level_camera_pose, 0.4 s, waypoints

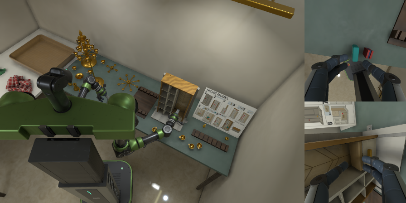R 286 1335 780, 36 64 68, -31 77 -56, 33, tips 0 -25 145, 12 24 147, -12 24 147. L -315 1369 916, 13 99 -4, 93 -13 -33, 34, tips 0 26 145, 12 -25 147, -12 -25 146. Base. Camera 2276, 5 83 56, 100 -6 0
R572834445536564568469577444033t500500500i500500500m500500500 L421842479513599496593487467034t500500500i500500500m500500500 B500500500

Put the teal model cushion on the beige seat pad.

Rt500500501m500501500 L423857478514599495593485467034
